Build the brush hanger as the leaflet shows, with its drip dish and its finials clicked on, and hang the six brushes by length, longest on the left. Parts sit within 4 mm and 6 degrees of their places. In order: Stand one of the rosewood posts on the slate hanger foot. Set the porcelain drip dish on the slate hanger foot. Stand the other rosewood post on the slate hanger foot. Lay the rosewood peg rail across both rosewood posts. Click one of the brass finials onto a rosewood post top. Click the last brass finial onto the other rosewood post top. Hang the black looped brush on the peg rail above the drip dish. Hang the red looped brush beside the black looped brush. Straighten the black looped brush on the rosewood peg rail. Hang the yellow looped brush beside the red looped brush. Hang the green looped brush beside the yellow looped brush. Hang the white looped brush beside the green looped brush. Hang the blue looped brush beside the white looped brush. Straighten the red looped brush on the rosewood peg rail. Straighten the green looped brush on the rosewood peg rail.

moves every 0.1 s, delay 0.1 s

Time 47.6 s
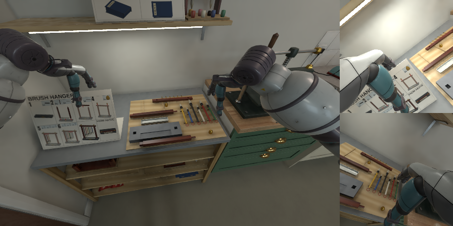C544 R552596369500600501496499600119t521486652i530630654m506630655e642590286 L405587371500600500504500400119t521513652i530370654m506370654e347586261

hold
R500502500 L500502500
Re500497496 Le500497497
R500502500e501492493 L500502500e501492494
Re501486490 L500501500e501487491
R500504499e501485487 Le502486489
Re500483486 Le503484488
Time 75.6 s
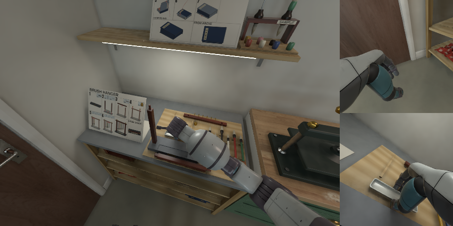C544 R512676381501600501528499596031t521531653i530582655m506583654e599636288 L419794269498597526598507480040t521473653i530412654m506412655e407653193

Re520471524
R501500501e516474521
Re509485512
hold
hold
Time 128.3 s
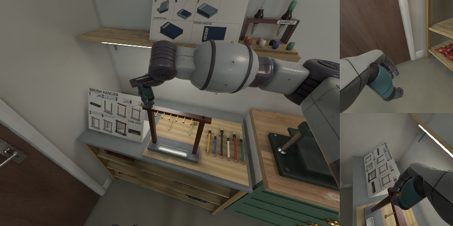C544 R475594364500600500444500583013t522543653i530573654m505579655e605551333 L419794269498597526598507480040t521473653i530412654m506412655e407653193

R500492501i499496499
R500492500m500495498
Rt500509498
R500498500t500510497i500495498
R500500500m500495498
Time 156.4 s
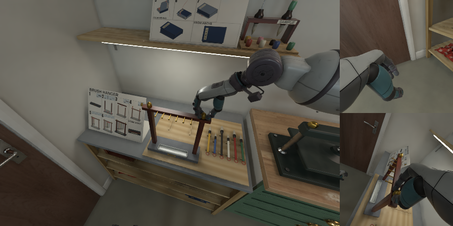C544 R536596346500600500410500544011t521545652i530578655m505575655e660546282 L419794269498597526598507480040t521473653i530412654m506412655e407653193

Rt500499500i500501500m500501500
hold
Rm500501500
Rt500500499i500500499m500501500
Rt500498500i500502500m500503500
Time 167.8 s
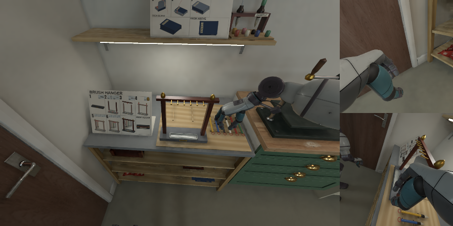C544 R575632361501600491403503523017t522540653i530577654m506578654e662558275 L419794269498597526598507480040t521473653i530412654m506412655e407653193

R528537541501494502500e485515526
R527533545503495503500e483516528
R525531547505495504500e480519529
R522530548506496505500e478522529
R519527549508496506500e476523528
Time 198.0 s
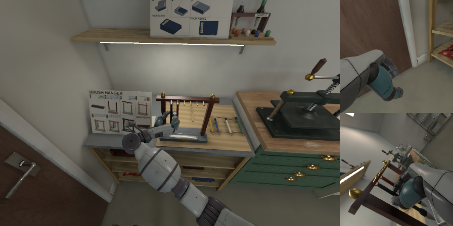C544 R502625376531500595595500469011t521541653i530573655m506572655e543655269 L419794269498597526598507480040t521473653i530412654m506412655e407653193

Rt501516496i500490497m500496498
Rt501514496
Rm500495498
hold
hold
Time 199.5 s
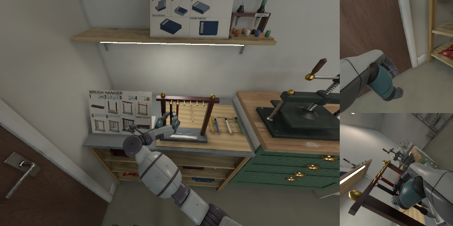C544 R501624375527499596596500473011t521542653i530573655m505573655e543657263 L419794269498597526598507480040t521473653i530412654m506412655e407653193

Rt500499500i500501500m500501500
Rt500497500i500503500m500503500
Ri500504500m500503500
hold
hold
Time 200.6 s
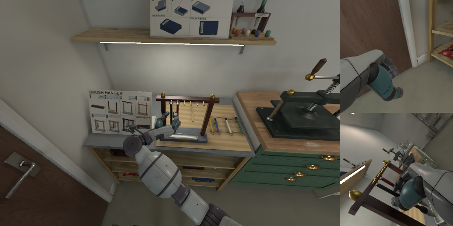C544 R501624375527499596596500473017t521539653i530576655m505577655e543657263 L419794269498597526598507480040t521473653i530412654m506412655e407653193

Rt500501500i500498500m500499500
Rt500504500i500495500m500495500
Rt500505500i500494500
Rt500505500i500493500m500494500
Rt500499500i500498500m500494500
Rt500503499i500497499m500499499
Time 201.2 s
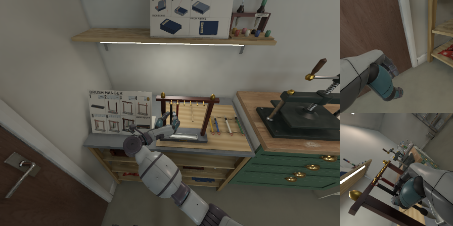C544 R501624375527499596596500473009t521541654i530571656m505571655e543657263 L419794269498597526598507480040t521473653i530412654m506412655e407653193

Rt501509497i500494497m501499498
Rt501515496i500491497m501499498
Rt501516495i500490496m501496498
R500499499500499500500
R501498499500497500500
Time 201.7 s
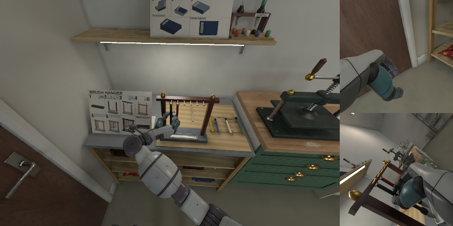C544 R501624375527499596596500473007t521543653i530570655m506571654e543657262 L419794269498597526598507480040t521473653i530412654m506412655e407653193

R502498499500495500500
R502499500500494500500t502514496
R502501500500494500500
R501502500500495500500
R501502499
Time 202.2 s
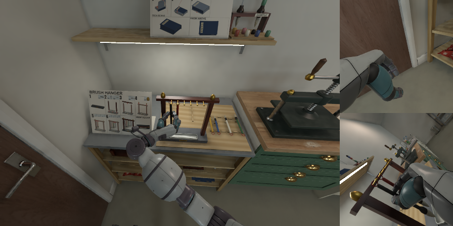C544 R502624375518499598598500482007t521543653i530570655m506571654e549659260 L419794269498597526598507480040t521473653i530412654m506412655e407653193

hold
hold
hold
R500500501501499501500
R501500501501499502500
hold
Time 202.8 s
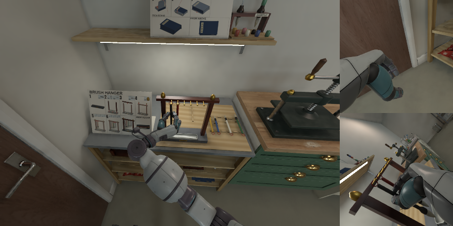C544 R502624375516499599599501484007t521543653i530570655m506571654e550659260 L419794269498597526598507480040t521473653i530412654m506412655e407653193

Rt502511497i499493498m500497499
R500501500t501504499i500498499m500499499
Rt500499500i500501500m500501500
hold
Rt500499500m500501500
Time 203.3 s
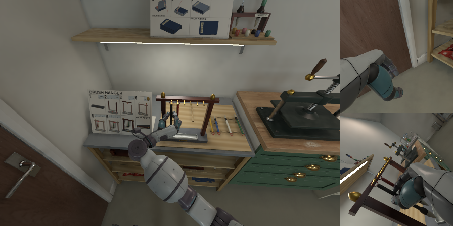C544 R502625375516499599599502484010t521542653i530572655m506572654e550659260 L419794269498597526598507480040t521473653i530412654m506412655e407653193

Rt500499500i500501500m500501500
Rt500497500i500503500m500503500
hold
Ri500503500
Rt500501500i500502500m500501500
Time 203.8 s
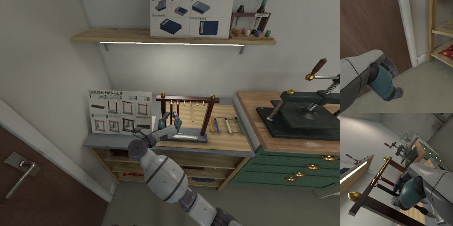C544 R502625375516499599599502484016t521539653i530574655m506575654e550659260 L419794269498597526598507480040t521473653i530412654m506412655e407653193

Rt500501500
R499500500
hold
hold
hold
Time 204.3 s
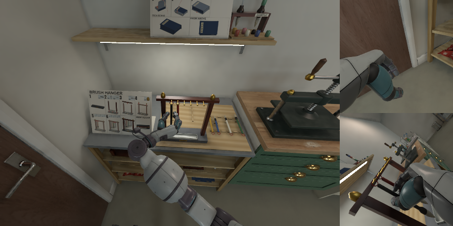C544 R502625375516499599599502484016t521539653i530576655m506576654e549659260 L419794269498597526598507480040t521473653i530412654m506412655e407653193

R499500500
R498500500
R497500498
R498500495
R497500486e503502494
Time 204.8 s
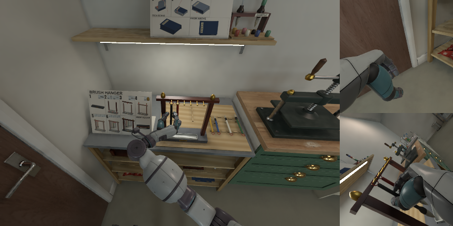C544 R501625374516499599599502484016t521539653i530576655m506576654e549659259 L419794269498597526598507480040t521473653i530412654m506412655e407653193

R498499477499499499500e509503488
R504500471498493492500
R513500470497487484500i500501500m500501500
R525501473495483479500
R534500477494482478500
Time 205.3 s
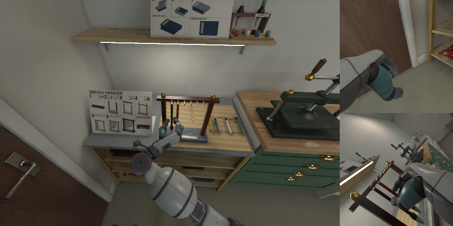C544 R505625361501502600599483500017t521539653i530577655m506576654e569660250 L419794269498597526598507480040t521473653i530412654m506412655e408654194

R539500482494483478500e590484476
R540502486494483478500e589476478
R540502490494484479500e582472474
R540503492493485480500e577467473
R539502494494485482500
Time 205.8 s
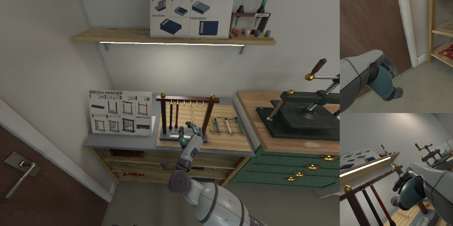C544 R524626354475519595581450531017t521539653i530577655m506577654e612648238 L419794269498597526598507480040t521473653i530412654m506412655e407653193

R539503497494485482500
R540505500493486482500
R540506502493485483500
R539507503493485483500
R540508507492484482500
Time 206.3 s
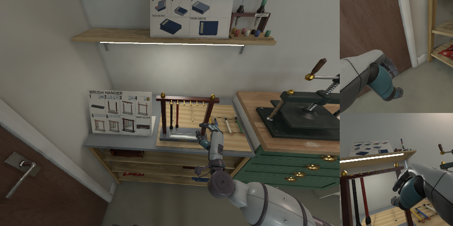C544 R545630354460542581546433558017t521539653i530577655m506577654e649617236 L419794269498597526598507480040t521473653i530412654m506412655e407653193

R541509510492483481500
R541511514491482481500
R539513517491481482500
R535513520492481482500
R532513522492481483500
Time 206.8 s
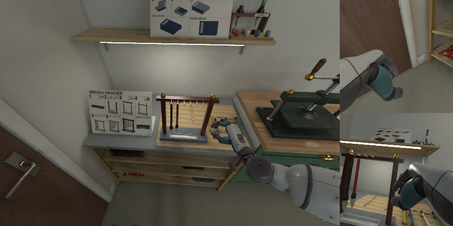C544 R562637360455564562506433574017t521539653i530577655m506577654e668580240 L419794269498597526598507480040t521473653i530412654m506412655e407654193

R529514524492481484500
R526514526493481485500
R521515527494481485500
R517514528494481486500
R513514529495481487500e493510526
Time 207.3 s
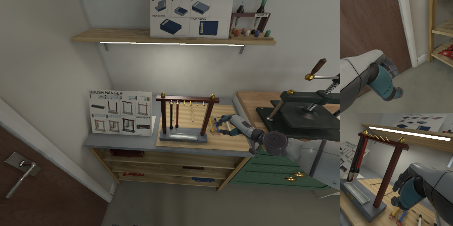C544 R574645372459583538463446575017t521539653i530577655m506577654e668573247 L419794269498597526598507480040t521473653i530412654m506412655e407654194

R511514530495480487500e489519528
R508516530495479486500
R505513532496478486500
R501516531496478486500
R498516531496477486500
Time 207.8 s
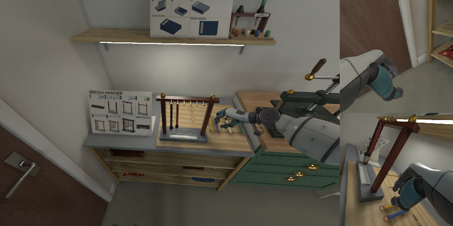C544 R578653387469593519426464557017t521539653i530577655m506577654e659586265 L419794269498597526598507480040t521473653i530412654m506412655e407653193

R496514531497476485500
R493514529497476485500
R491514526497476485500e464504556
R490514523498476484500
R491517516498480485500
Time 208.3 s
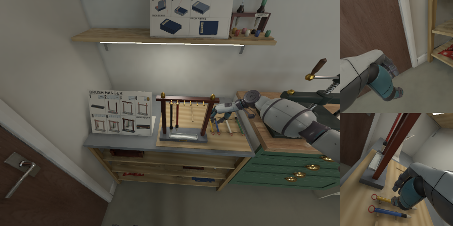C544 R575661401489599506403488520017t521539653i530577655m506577654e641592292 L419794269498597526598507480040t521473653i530412654m506412655e407653193

R493522508498485488500
R497518503499492493500
R499507501500497497500
hold
hold
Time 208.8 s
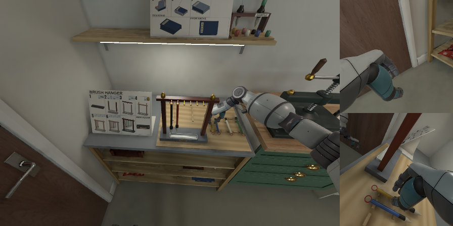C544 R574667403500600504400500505017t521539653i530577655m506577654e634593300 L419794269498597526598507480040t521473653i530412654m506412655e407653193

hold
hold
R499508501
R499515502500499500500
R499517502
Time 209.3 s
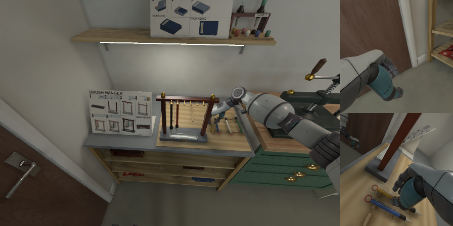C544 R574670404500600503400500505017t521539653i530577655m506577654e632594301 L419794269498597526598507480040t521473653i530412654m506412655e407653194

R499513502
R500512501
R500512499
hold
R500502500
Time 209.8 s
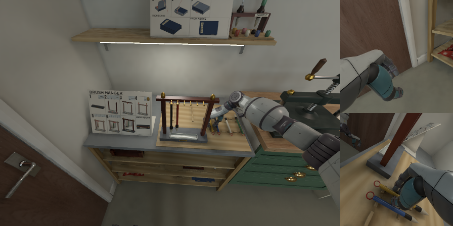C544 R573676404500600503400500505017t521539653i530577655m506577654e630597301 L419794269498597526598507480040t521473653i530412654m506412655e407653193

Rt500502500i500497500m500499500
Rt500505500i500494500m500495500
Rt500505500
Rt500505500i500494500m500495500
Rt500500499i499499500m500498500
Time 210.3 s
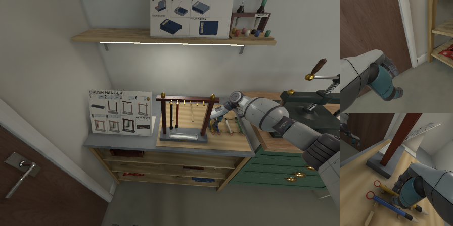C544 R573676404500600504400500505010t521543654i530572655m506573655e630597301 L419794269498597526598507480040t521473653i530412654m506412655e407653193

Rt501506498i499495498m500499499
Rt501511496i499492497m500498498
Rt502516495i500490496m500496498
hold
Rt502514496
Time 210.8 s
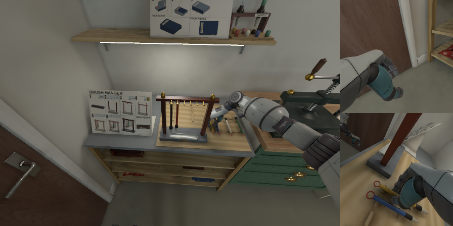C544 R573676404500600504400500505007t521544653i530571655m506572654e630597301 L419794269498597526598507480040t521473653i530412654m506412655e407653193

hold
hold
R500488500500502501500
R501475499500504503500e514489493
R505469494502511508500
R509473487503519513500
